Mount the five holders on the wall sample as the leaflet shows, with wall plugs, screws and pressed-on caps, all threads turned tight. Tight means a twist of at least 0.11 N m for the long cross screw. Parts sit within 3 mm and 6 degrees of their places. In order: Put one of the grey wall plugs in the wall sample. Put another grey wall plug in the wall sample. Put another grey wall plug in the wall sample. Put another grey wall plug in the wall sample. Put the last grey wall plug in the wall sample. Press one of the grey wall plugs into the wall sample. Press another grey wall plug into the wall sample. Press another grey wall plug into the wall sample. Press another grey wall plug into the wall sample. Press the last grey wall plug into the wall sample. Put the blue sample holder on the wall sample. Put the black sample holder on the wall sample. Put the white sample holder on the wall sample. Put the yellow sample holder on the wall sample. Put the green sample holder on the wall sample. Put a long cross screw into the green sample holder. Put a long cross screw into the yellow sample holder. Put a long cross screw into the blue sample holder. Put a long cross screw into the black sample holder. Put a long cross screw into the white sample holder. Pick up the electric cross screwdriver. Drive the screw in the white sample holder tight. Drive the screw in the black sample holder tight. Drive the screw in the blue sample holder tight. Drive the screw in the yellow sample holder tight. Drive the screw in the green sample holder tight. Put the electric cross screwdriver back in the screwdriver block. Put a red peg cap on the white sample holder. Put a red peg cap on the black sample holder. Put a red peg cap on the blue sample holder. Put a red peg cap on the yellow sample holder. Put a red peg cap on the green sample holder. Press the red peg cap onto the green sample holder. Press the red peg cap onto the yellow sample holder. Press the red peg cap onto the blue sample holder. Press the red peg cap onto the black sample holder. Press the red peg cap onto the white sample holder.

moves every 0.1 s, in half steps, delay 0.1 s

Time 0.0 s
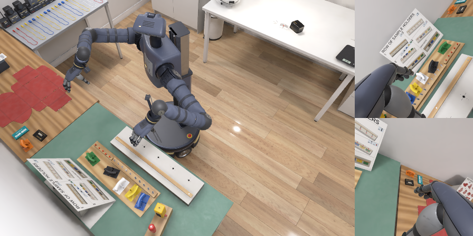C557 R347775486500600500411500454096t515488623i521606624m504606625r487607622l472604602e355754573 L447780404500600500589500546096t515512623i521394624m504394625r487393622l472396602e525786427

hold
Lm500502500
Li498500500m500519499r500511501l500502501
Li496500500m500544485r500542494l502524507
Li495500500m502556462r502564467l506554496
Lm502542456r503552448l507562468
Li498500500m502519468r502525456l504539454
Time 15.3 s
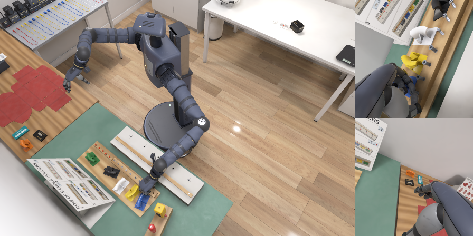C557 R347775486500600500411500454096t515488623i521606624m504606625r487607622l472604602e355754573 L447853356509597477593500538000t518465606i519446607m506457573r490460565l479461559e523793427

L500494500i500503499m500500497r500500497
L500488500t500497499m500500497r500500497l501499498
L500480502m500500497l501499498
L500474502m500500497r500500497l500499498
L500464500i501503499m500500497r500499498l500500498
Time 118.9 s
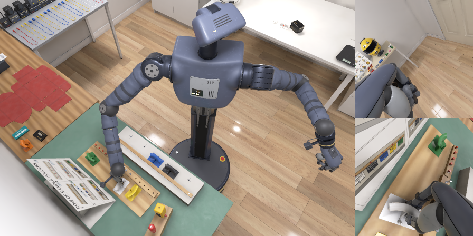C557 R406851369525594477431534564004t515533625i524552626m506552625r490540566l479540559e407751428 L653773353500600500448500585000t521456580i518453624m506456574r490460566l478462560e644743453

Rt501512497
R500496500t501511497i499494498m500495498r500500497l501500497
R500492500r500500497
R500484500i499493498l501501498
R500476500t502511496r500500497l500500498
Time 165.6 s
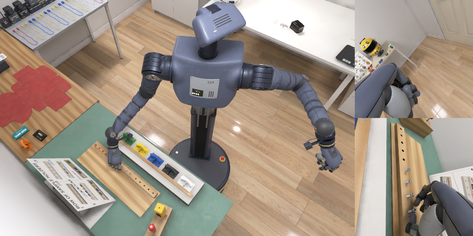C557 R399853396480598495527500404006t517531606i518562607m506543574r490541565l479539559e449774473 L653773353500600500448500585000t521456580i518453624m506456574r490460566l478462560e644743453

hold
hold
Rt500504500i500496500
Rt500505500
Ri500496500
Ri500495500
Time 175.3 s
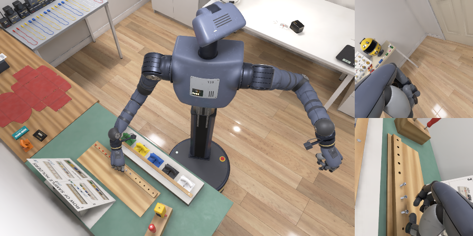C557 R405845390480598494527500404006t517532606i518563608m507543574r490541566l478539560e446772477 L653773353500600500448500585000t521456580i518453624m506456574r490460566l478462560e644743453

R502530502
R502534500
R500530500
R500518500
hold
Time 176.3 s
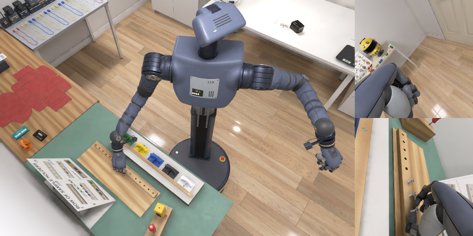C557 R405853390480598494527500404001t517535606i518559608m507543574r490541566l478539560e447773475 L653773353500600500448500585000t521456580i518453624m506456574r490460566l478462560e644743453

Ri501495500
Ri501495500
Rt500501500i501495500
Rt500502500i500495499
Rt500503500i500499500
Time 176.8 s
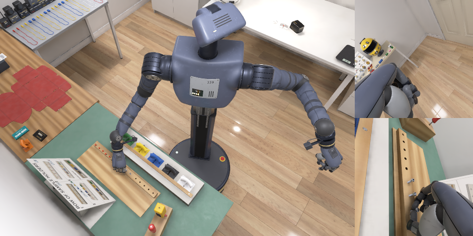C557 R405853390480598494527500404000t517537607i519553609m507543574r490541566l478539560e447773475 L653773353500600500448500585000t521456580i518453624m506456574r490460566l478462560e644743453

Rt500500499i500498499m500500499r500500499l500500499
Rm500500498r500500498l500500498
Rt501501498i501496498m500500497r500500497l501500497
R500494500
R500488500i500498499m500500498r500500498
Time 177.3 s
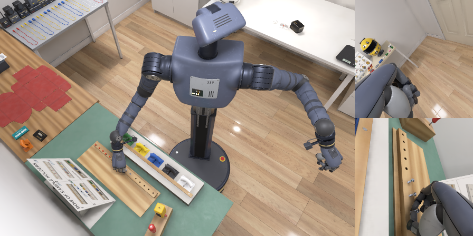C557 R405852390480598494527500404000t518537606i519552608m507543571r490540564l479539557e447773475 L653773353500600500448500585000t521456580i518453624m506456574r490460566l478462560e644743453

R500480500t500502499
R500474502
R500464502
R500462500
R500476498
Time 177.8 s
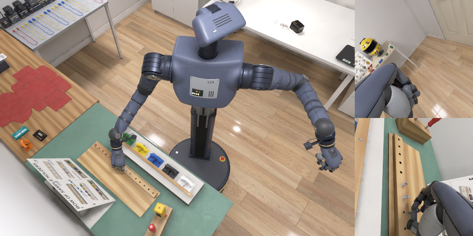C557 R405844390480598494527500404000t518537606i519552608m507543570r491540563l479539557e447771478 L653773353500600500448500585000t521456580i518453624m506456574r490460566l478462560e644743453

R500492500
hold
hold
R530480507498492498500
R562458514496482496500
R582446520492470490500
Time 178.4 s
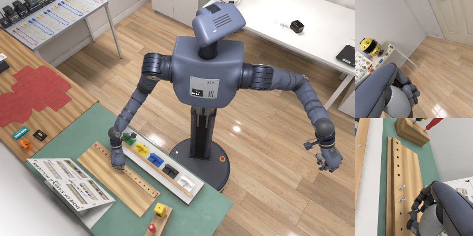C557 R412839392482598491533498406000t518537606i519552608m507543570r491540563l479539557e448769483 L653773353500600500448500585000t521456580i518453624m506456574r490460566l478462560e644743453

R593444526488460486500
R601454533484454486500
R603468537480454488500
R605484541476460495500
R609498545474466507500
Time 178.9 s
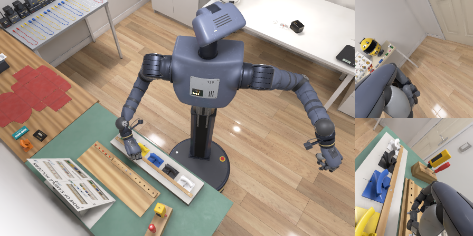C557 R437828399497597474564482425000t518537606i519552608m507543570r491540563l479539557e451760498 L653773353500600500448500585000t521456580i518453624m506456574r490460566l478462560e644743453

R613510547478476517500e567464554
R607516543481488522500e543454553
R575520526488496518500e513466534
R538526505496500512500e510492508
R504546484498502508500e508522480
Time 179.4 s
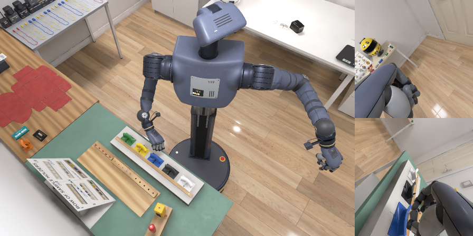C557 R462831408487590458577482439000t518537606i519552608m507543570r491540563l479539557e461753508 L653773353500600500448500585000t521456580i518453624m506456574r490460566l478462560e644743453

R487558472498502506500e501538466
R487538478
hold
hold
hold
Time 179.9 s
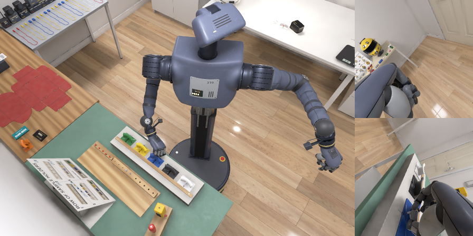C557 R461840404484589457577484438000t518537606i519552608m507543570r491540563l479539557e461758503 L653773353500600500448500585000t521456580i518453624m506456574r490460566l478462560e644743453

hold
hold
R498508498
R498514498498500500500
R498512498
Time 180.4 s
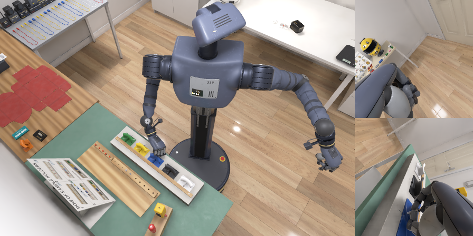C557 R460841404484589457577484438000t518537606i519552608m507543570r491540563l479539557e461759502 L653773353500600500448500585000t521456580i518453624m506456574r490460566l478462560e644743453

R498508498
R500506496
R500504498
R500504500
R500504500
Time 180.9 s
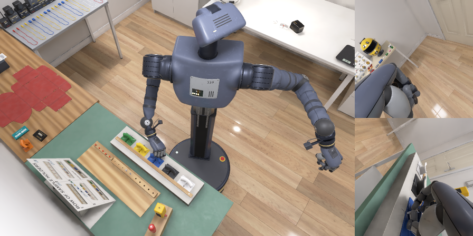C557 R460843403484588456577483438000t518537606i519552608m507543570r491540563l479539557e461759501 L653773353500600500448500585000t521456580i518453624m506456574r490460566l478462560e644743453

hold
hold
R500500502502500500500
R500502500504500498500
R498504498508500492500
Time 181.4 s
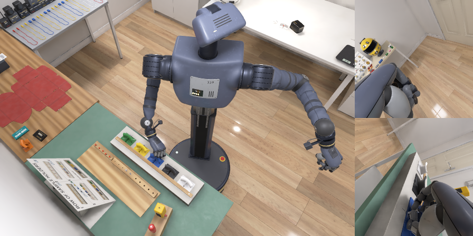C557 R460844403484589457577484438000t518537606i519552608m507543570r491540563l479539557e461760501 L653773353500600500448500585000t521456580i518453624m506456574r490460566l478462560e644743453

R496506498510500490500
R498504498508500494500
hold
hold
hold
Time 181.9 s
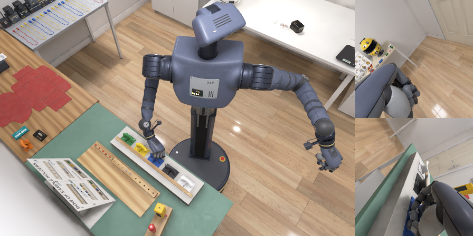C557 R460845403488592462576484437000t518537606i519552608m507543570r491540563l479539557e458761499 L653773353500600500448500585000t521456580i518453624m506456574r490460566l478462560e644743453

Rt499501500
Rt501500500i500499500
Rt500498500i500502500
Rt500497500i499503500
Rt500495501i500505500
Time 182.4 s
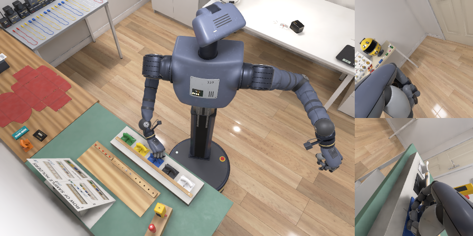C557 R460845403488592462576484437000t518535606i519553608m507543570r491540563l479539557e458761499 L653773353500600500448500585000t521456580i518453624m506456574r490460566l478462560e644743453

Rt500496500i499508500m500500501r500500501l500500501
Rt500499500m500500502r500500502l500500502
hold
R500494502m499500502r500500502l500500502
R502484504m499500502
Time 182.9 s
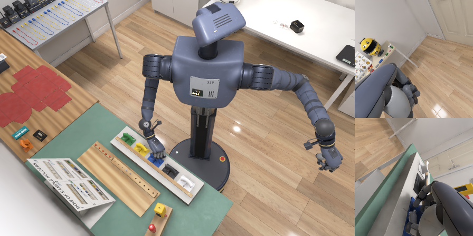C557 R460844403488592462576484437004t518533606i518561608m507543572r491540565l479539559e458761499 L653773353500600500448500585000t521456580i518453624m506456574r490460566l478462560e644743453

R506470508
R510458512m500500501
R510462510
R504482504
R500496500
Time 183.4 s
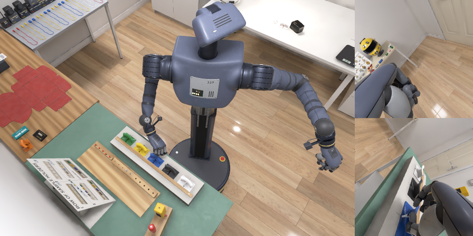C557 R462836406488592462576484437004t518533606i518561608m506543574r491540566l479539559e459756504 L653773353500600500448500585000t521456580i518453624m506456574r490460566l478462560e644743453

hold
hold
R490480496500504500500t500498500i500501500
R478464491502506500500
R451472479506514500500t500499500
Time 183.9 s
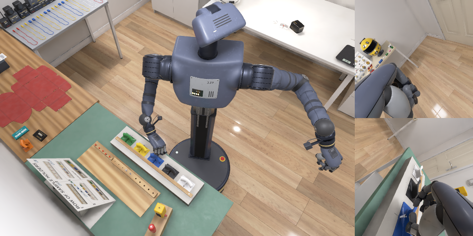C557 R460833405487592463575484435005t518532606i518562608m506543574r491540566l479539559e459755505 L653773353500600500448500585000t521456580i518453624m506456574r490460566l478462560e644743453

R421488466508522500500
R401502456512532498500
R391512451516540498500
R389518451516542496500e490550434
R391522453516542496500e482546426
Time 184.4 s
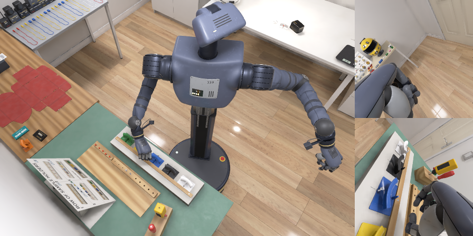C557 R436833395480596478554491416006t518532606i518562608m506543574r491540566l479539559e457766492 L653773353500600500448500585000t521456580i518453624m506456574r490460566l478462560e644743453

R395528455514538496500
R407536460510532496500
R437544472506520498500
R466544485504510500500
R488530496
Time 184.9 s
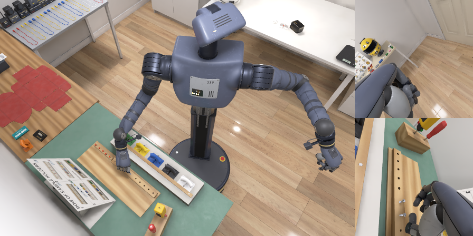C557 R413843385480598493528499404006t518532606i518562608m506543574r491540566l479539559e452774475 L653773353500600500448500585000t521456580i518453624m506456574r490460566l478462560e644743453

R498512500
hold
hold
hold
R500516500
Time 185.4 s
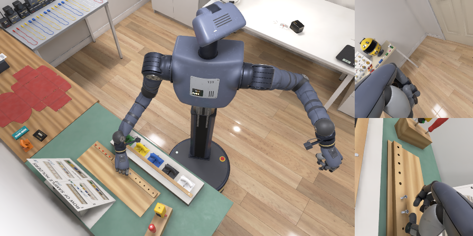C557 R412845385480598494527500404006t518532606i518562608m506543574r491540566l479539559e452774474 L653773353500600500448500585000t521456580i518453624m506456574r490460566l478462560e644743453

R500530500
R500534500
R500530500
R502518500
R500506500
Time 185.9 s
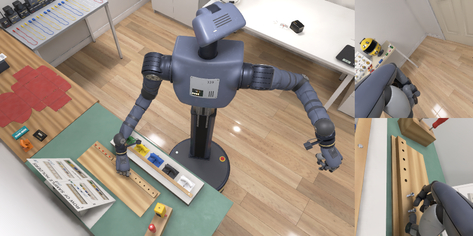C557 R412852385480598494527500404006t518532606i518562608m506543574r491540566l479539559e452775471 L653773353500600500448500585000t521456580i518453624m506456574r490460566l478462560e644743453

hold
R500500500
Rt500504500i500496500
Rt500505500i500495500
Ri501495500
Ri501495500
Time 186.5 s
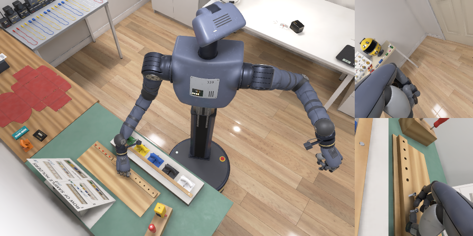C557 R412853385480598494527499404000t518536606i518558608m506543574r491540566l479539559e452775471 L653773353500600500448500585000t521456580i518453624m506456574r490460566l478462560e644743453

Ri501495500
Rt500501500i500495499
Rt500502500i500496499
Rt500503500i500499500
Rt500500499i500498499m500500499l500500499
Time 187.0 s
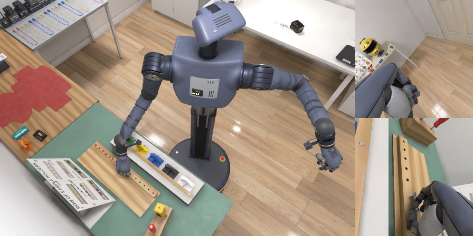C557 R412853385480598494527499404000t518537607i519553608m506543574r491540566l479539559e452775471 L653773353500600500448500585000t521456580i518453624m506456574r490460566l478462560e644743453

Rm500500498r499500498l500500498
Rt500501499i500496498m500500497
R500494500i500497499r500500497l500500498
R500488500
R500480500m500500499
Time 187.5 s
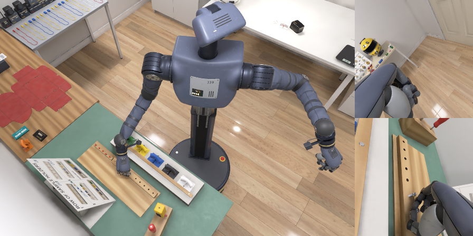C557 R412852385480598494527499404000t517537606i519552608m506543571r490540563l478539557e452775472 L653773353500600500448500585000t521456580i518453624m506456574r490460566l478462560e644743453

R500474502
R500464500
R500462500
R500476500
R500492500
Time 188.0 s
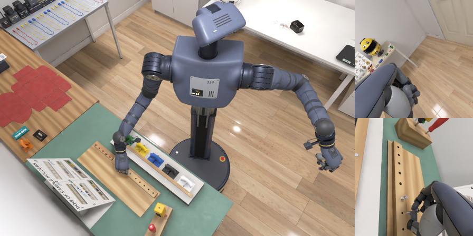C557 R412843385480598494527499404000t517537606i519552608m506543570r490540562l478539557e452774474 L653773353500600500448500585000t521456580i518453624m506456574r490460566l478462560e644743453

hold
hold
R498500498
R498500492 B497500500
R498500488 B494500500
R496500486 B492500500
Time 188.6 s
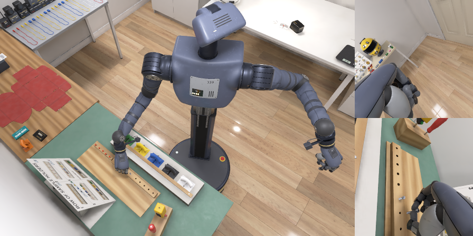C557 R412843384480598494527500404000t517537606i519552608m506543570r490540562l478539557e452775474 L653773354500600500448500585000t521456580i518453624m506456574r490460566l478462560e644743454

R496498482 B490500499
R495498476e489504480 B488500499
R495500474500502500500e489504480 L498500500 B486500499
R495500472 B485500499
R495500472 B486500499
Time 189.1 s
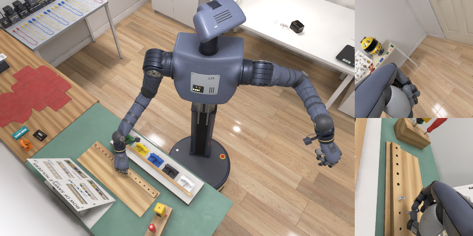C557 R412843385480598494526500404000t517537606i519552608m506543570r490540562l478539557e451776475 L654773361500600500448500585000t521456580i518453624m506456574r490460566l478462560e645743461

R495498474 B486500500
R497500474 L502500500 B487500500
R497500476 B489500500
R496500482 B491500500
R496500488 B494500500
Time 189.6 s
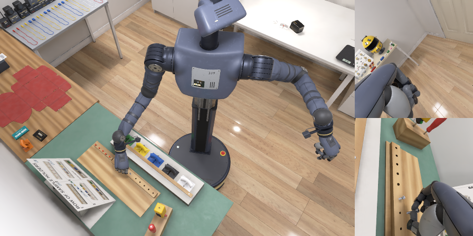C557 R412843385480598494526500403000t517537606i519552608m506543570r490540562l478539557e451777476 L655773367500600500448500585000t521456580i518453624m506456574r490460566l478462560e646743467

R498500494 B497500500
hold
hold
R528478501502498500500
R558454503506494500500
